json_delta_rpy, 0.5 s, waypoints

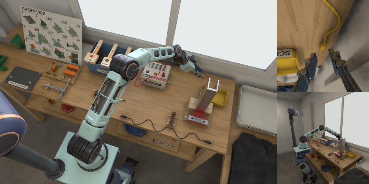R 689 -402 58, 26 -63 -73, 93 36 2, 34. Base. Camera -104 -283 1091, 46 16 -87, 31 -95 -1

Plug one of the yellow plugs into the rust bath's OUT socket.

{"arm": {"position": {"x": 11.2, "y": -16.9, "z": -36.6}, "rotation": {"roll": -0.2, "pitch": 0.7, "yaw": -1.5}}, "base": {"forward": -0.2, "left": -0.2, "turn_left": 0.0}}
